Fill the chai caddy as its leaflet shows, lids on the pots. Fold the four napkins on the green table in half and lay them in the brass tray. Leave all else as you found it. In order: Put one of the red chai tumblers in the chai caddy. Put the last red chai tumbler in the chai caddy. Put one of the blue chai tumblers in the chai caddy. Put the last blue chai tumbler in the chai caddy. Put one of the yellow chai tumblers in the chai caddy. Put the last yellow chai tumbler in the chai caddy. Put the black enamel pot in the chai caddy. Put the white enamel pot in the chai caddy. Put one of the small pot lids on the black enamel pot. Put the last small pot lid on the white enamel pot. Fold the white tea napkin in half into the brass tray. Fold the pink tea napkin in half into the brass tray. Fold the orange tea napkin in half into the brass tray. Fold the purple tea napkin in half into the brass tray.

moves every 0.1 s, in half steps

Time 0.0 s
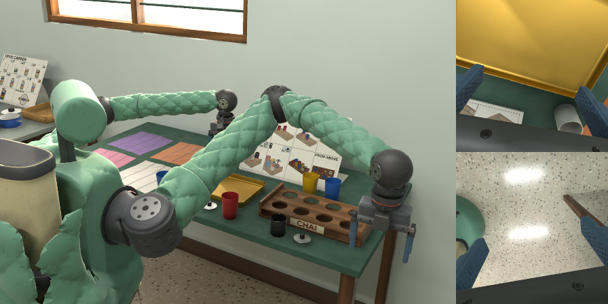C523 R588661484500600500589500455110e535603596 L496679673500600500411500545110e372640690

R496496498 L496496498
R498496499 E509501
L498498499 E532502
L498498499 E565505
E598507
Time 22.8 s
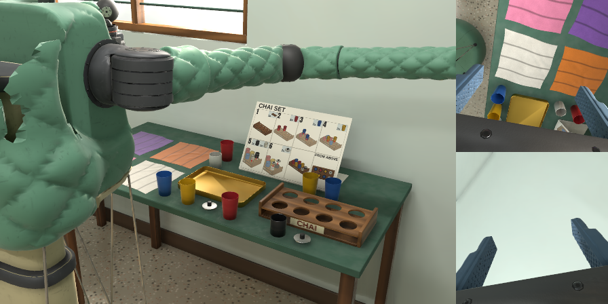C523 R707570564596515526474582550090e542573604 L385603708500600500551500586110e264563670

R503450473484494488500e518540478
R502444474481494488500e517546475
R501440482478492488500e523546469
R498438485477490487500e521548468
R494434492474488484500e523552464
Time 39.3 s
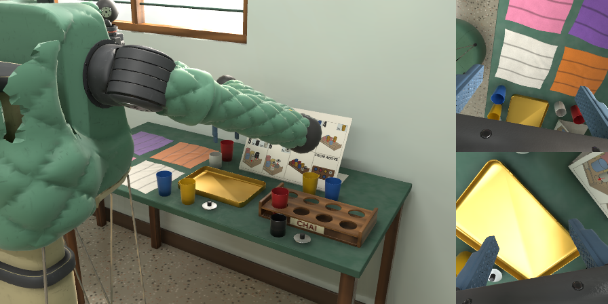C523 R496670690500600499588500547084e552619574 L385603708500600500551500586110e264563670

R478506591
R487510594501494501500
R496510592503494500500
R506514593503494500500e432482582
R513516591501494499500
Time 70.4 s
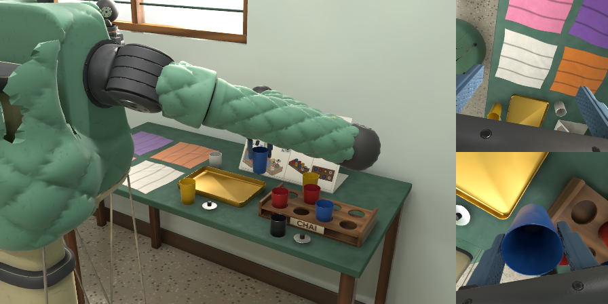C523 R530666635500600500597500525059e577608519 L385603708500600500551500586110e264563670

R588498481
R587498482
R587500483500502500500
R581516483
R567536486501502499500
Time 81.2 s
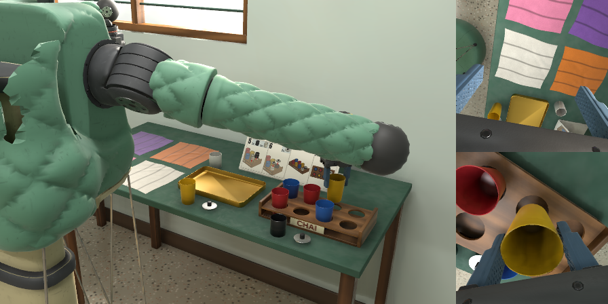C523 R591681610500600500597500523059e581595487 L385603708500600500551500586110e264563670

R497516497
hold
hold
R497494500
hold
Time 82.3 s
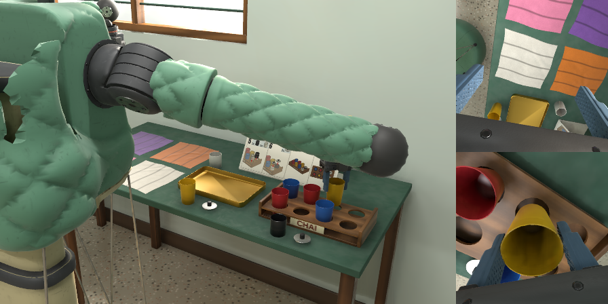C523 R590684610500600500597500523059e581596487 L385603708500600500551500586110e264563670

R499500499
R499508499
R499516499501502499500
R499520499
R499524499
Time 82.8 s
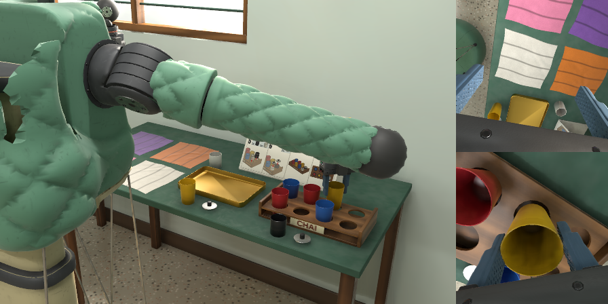C523 R591688610500600500598499522059e580598487 L385603708500600500551500586110e264563670

R499526499
R499526499
R499522499
R497516500
R497510500
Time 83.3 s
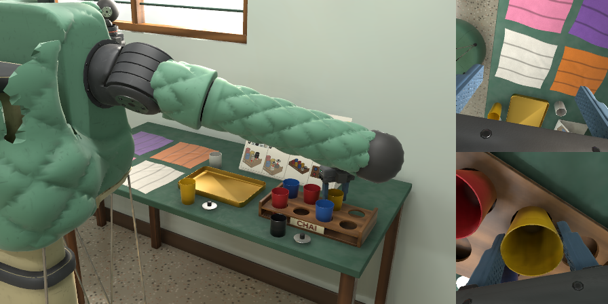C523 R591695610501600500598499522059e580601489 L385603708500600500551500586110e264563670

hold
R497498497
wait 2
R499496499
hold
R499496499
R500496497
hold
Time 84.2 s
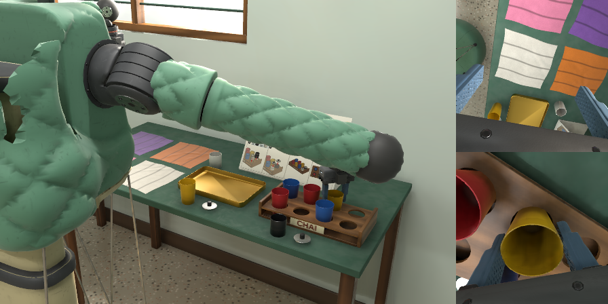C523 R591695610501600500598499522059e579601489 L385603708500600500551500586110e264563670

hold
hold
R499496499500500500522
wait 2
R496496499
hold
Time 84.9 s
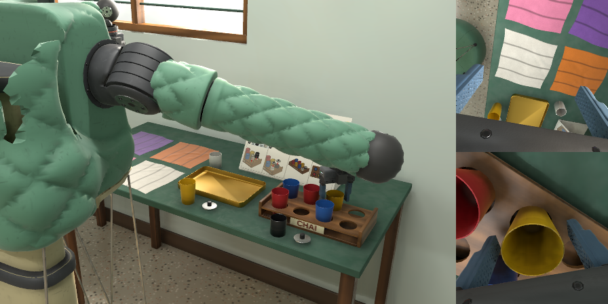C523 R591695609500600500598499522081e579601489 L385603708500600500551500586110e264563670

hold
hold
hold
R499480499
R499460499
R499434499
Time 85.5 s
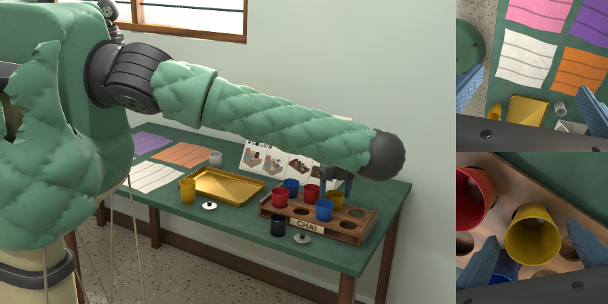C523 R591690609500600500598499522081e580600488 L385603708500600500551500586110e264563670

R497418500
R492406500e509470503
R476410502
R448434509
R421464514
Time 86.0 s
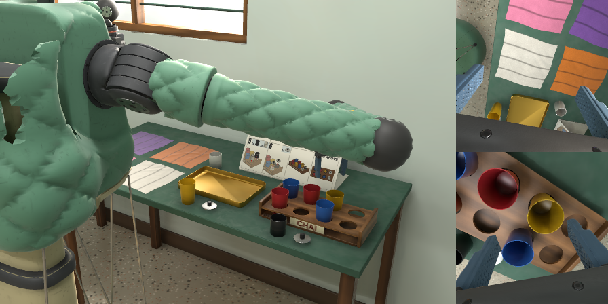C523 R583670611501600500598499522081e581592485 L385603708500600500551500586110e264563670

R406488519
R403498519
R403504519
R402504518
R402504518
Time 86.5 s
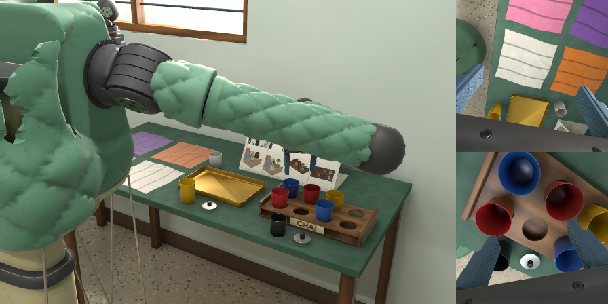C523 R558671616501600500598499522081e581598491 L385603708500600500551500586110e264563670

R402504518e495532550
R402504518e495530553
R400504519500498503500
R403504519
R403504516
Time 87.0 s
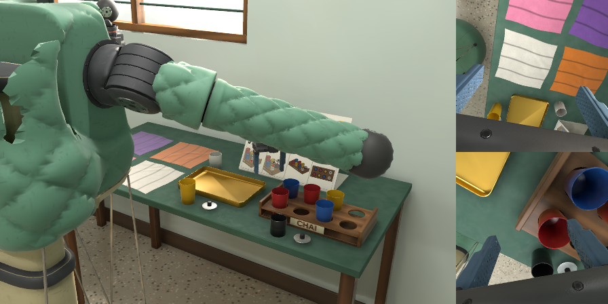C523 R532672621500600500597500523081e579605503 L385603708500600500551500586110e264563670

R400504517500500500500
R404504518
R402504518
R404504518e477538572
R402504518
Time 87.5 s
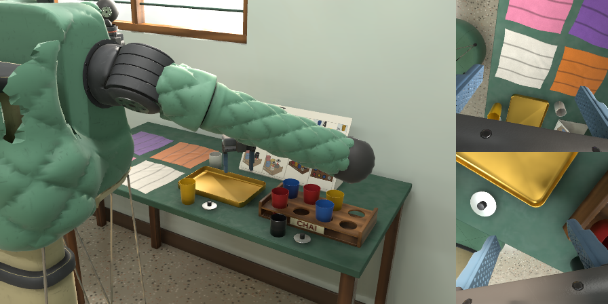C523 R506674626500600500597500523081e574616518 L385603708500600500551500586110e264563670

R404504518
R406504516
R406504516
R403504516
R407504518
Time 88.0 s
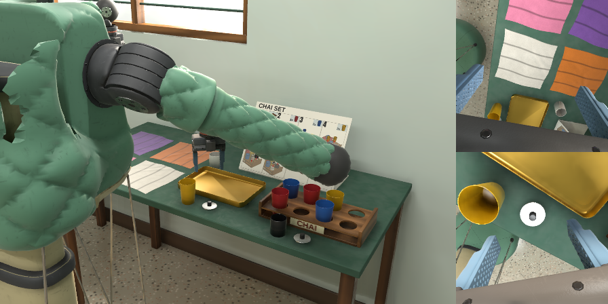C523 R480676632500600500597500523081e565627536 L385603708500600500551500586110e264563670

R411504516e459532574
R416504515
R432500511
R454500506
R477500501
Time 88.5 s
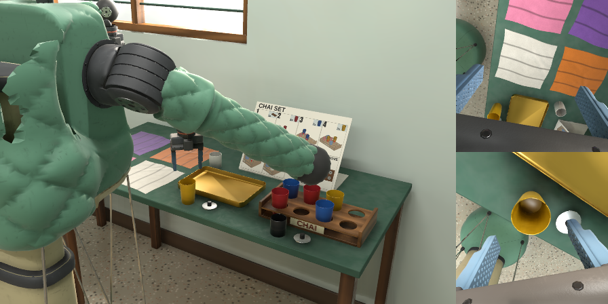C523 R462677635500600500597500523081e556634551 L385603708500600500551500586110e265563670

hold
hold
hold
hold
hold
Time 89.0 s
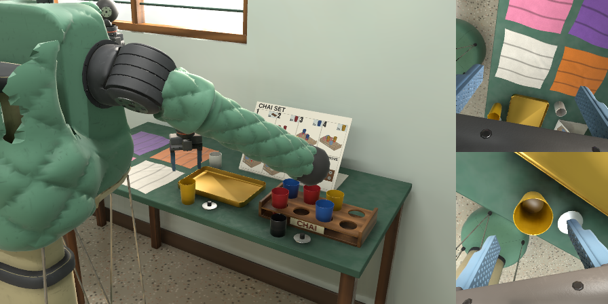C523 R462677635500600500597500523081e555634552 L385603708500600500551500586110e265563670

hold
R501498496
hold
hold
hold
R501510499
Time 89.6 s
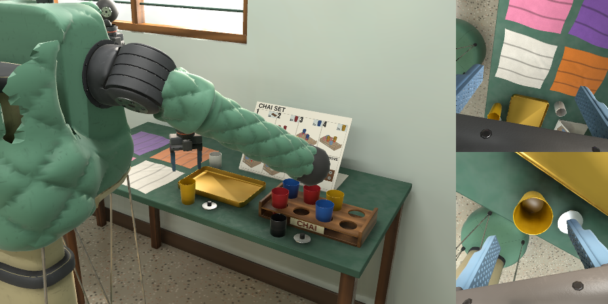C523 R462677635500600500597500523081e556634551 L385603708500600500551500586110e265563670

R501524499
R501542499
R503556500
R503562500
R503560500
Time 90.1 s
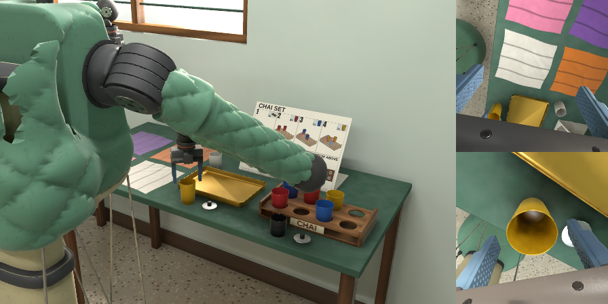C523 R462691636500600500597500523081e554639549 L385603708500600500551500586110e265563670

R503548500
R501534499
R501514499
R500502497
hold
hold
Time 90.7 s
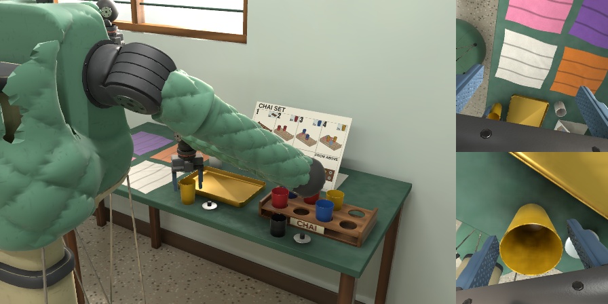C523 R463698636500600500597500523081e552642547 L385603708500600500551500586110e265563670

R501496499500498500495
hold
R500498497500500500500
hold
R500498497500500500495
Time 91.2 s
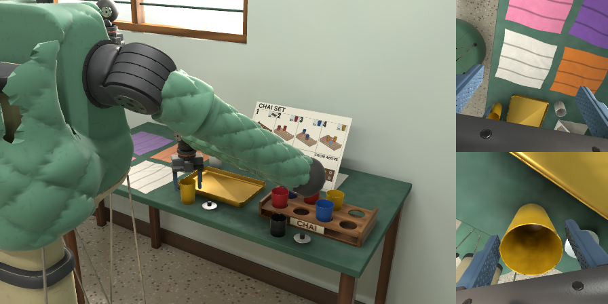C523 R462698636500600500597500523071e552641547 L385603708500600500551500586110e265563670

hold
R501498499500500500495
hold
R500496497500500500495
R500496497
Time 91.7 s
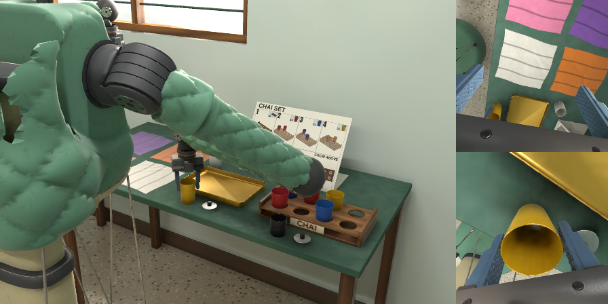C523 R462697636500600500597500523061e552641547 L385603708500600500551500586110e265563670

R500498497500500500495
hold
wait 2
R501484499501500501495
R503466497
R503442497500500500500e508478518
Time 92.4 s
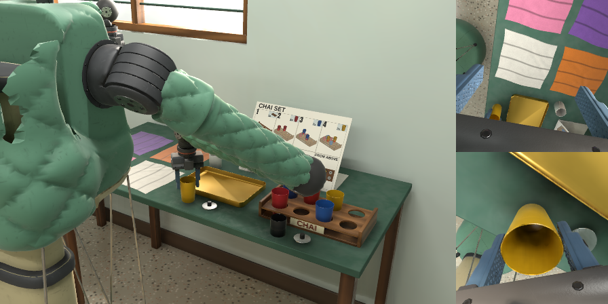C523 R463694636500600500597500523059e553640547 L385603708500600500551500586110e265563670

R500426497e509472525
R499414499
R503412497
R512414492
R525422488
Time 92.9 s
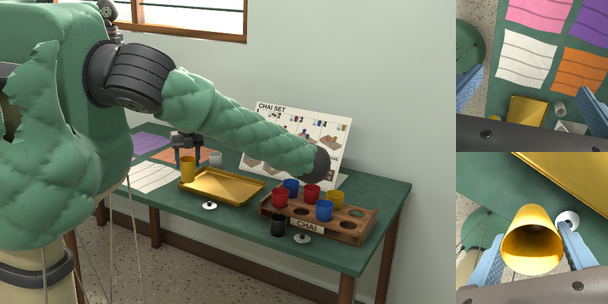C523 R464673635500600500597500523059e557633552 L384603708500600500551500586110e265563670

R549448480
R574474473
R584492468
R584498468
R584498468
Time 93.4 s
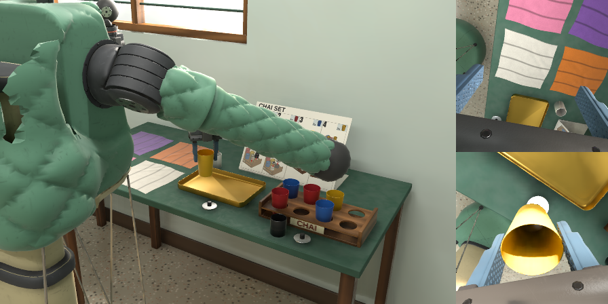C523 R481666629500600500597500523059e567624537 L385603708500600500551500586110e264563670

R584498468e534462434
R585498470
R585498470
R582498470
R584498468
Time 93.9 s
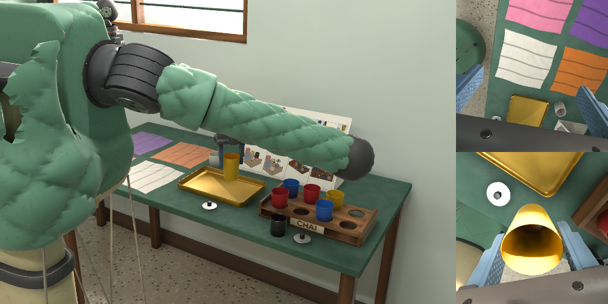C523 R504666622500600500597500523059e575614517 L385603708500600500551500586110e264563670

R584498468
R585498467
R582498470
R582498470
R582498470
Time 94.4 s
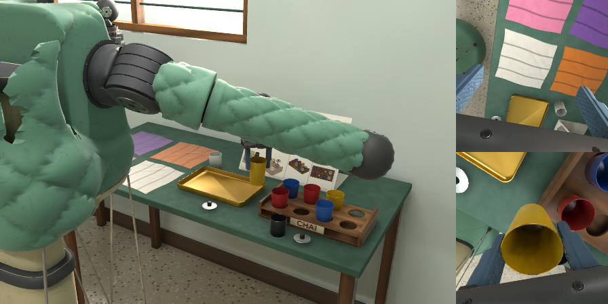C523 R527666614500600500597500523059e579604499 L385603708500600500551500586110e264563670

R584498468e508462453
R582498470501502499500
R582498470
R581498469
R584500468500500500500
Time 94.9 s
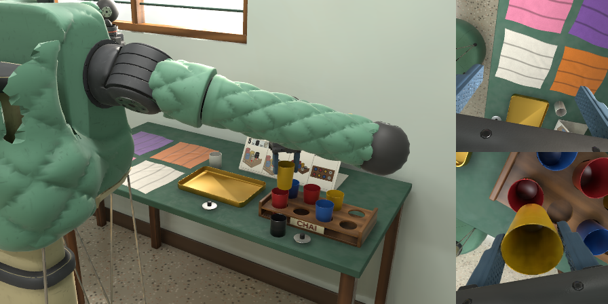C523 R549667606500600500597500523059e581594485 L385603708500600500551500586110e264563670

R574516473
R559536478
R535558486
R511568494
R500558500
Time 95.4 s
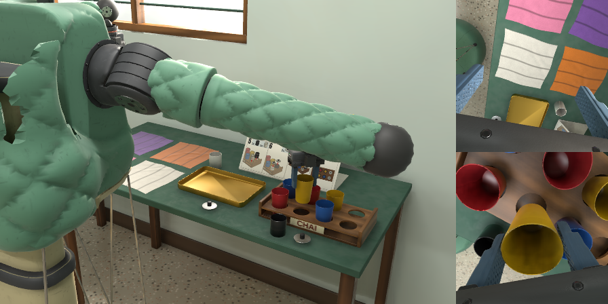C523 R562678602500600500597500523059e580594480 L385603708500600500551500586110e264563670

R499538499
R497516497
hold
hold
hold
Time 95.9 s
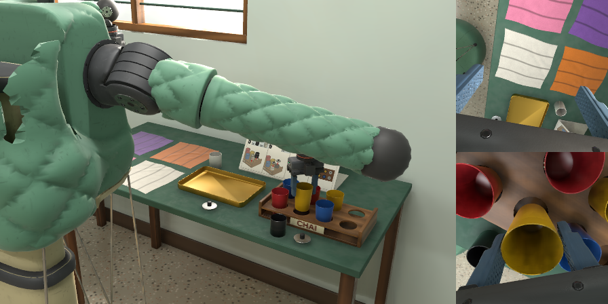C523 R562684602500600500597500523059e580596480 L385603708500600500551500586110e264563670

hold
hold
R497498500
hold
R497496500
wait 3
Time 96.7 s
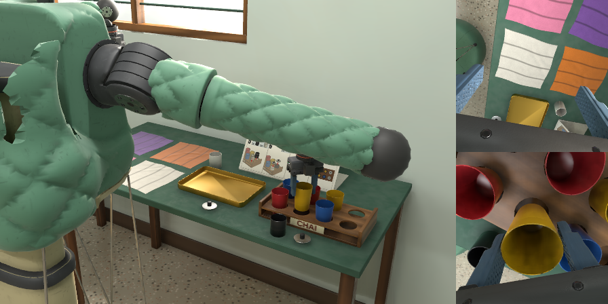C523 R562684602500600500597500523059e580596481 L385603708500600500551500586110e264563670

R499502499
R497508500
R496514499
R496520499
R499524499
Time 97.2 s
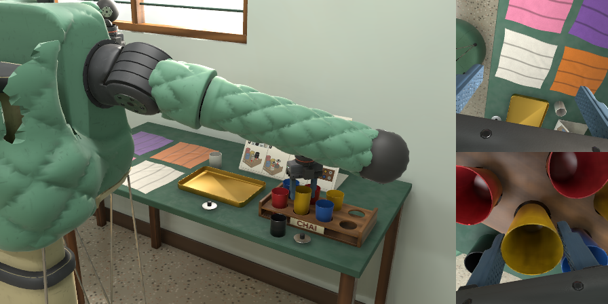C523 R562688602500600500597500523059e579598481 L385603708500600500551500586110e264563670

R499524499
R499524499
R499522499e499514518
R499516499e501510517
R499510499
